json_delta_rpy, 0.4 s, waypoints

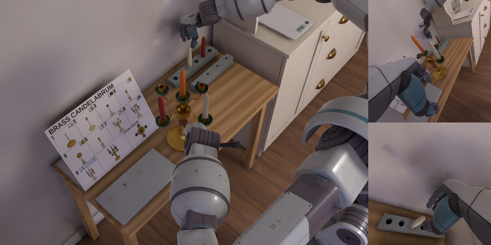R 892 -212 184, -1 0 -100, 96 -26 -1, 36, tips 21 30 153, 30 86 155, 6 86 155. L 416 290 320, 0 0 -100, -82 57 0, 65, tips 22 -15 153, 30 -100 155, 5 -100 155. Base. Camera -68 888 1485, 41 -45 -79, -75 -67 -1

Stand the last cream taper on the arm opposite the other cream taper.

{"right": {"position": {"x": 2.0, "y": -0.7, "z": -85.1}, "thumb": {"thumb_x": 0.2, "thumb_y": 0.0, "thumb_z": 0.0}}, "left": {"position": {"x": 0.2, "y": -0.1, "z": 0.0}, "thumb": {"thumb_x": -0.1, "thumb_y": 0.2, "thumb_z": 0.0}, "index": {"index_x": 0.0, "index_y": -0.2, "index_z": 0.0}}, "base": {"forward": 0.1, "left": -0.1, "turn_left": 0.0}}
